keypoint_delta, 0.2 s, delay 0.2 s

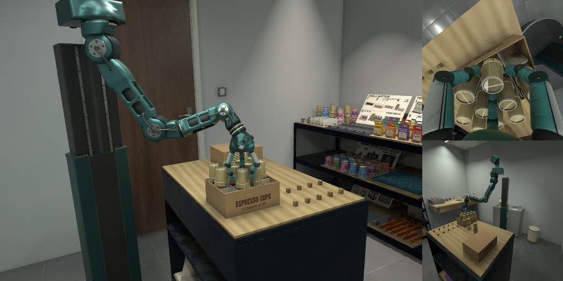R 99 374 1075, 0 100 0, -81 0 58, 54, tips 0 -35 152, 30 17 153, -30 18 152. Base. Camera 534, -1 22 98, 100 5 0

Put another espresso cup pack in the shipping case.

R505451540506500495494500504t500496500i503503500m497502500 B500500500
